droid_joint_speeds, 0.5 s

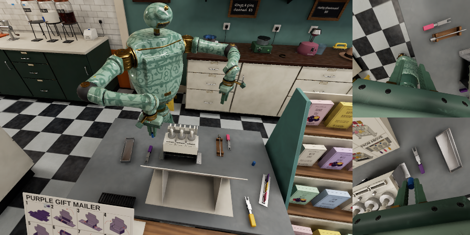R joints 84 61 -87 110 -130 104 72, 432 -299 197, -1 0 -100, -81 -58 0, 15. L joints 91 41 -89 97 122 -109 -74, 491 199 237, 0 0 -100, 25 -97 0, 34. Torso joints 385. Base. Camera 1007 -582 858, -60 46 -66, 61 80 1

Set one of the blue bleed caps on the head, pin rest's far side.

[0.12, -0.64, -0.03, -0.61, 0.02, 0.08, -0.26, 0.93, 0.00, 0.00, 0.00, 0.00, 0.00, 0.00, 0.00, 0.69, 0.000, 0.000, 0.000, 0.000]
